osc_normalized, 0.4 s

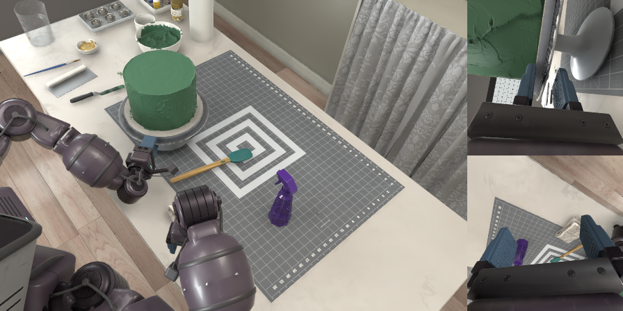R 364 -423 264, 0 0 -100, 0 100 0, 94. L 742 -171 113, 100 2 0, 0 0 -100, 28. Camera -8 -539 1074, 62 9 -78, 20 -98 5

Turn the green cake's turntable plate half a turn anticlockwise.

[-0.001, -0.001, 0.000, 0.000, 0.000, 0.000, -1.00, 0.073, 0.397, 0.004, 0.002, -0.002, -0.702, 0.40]
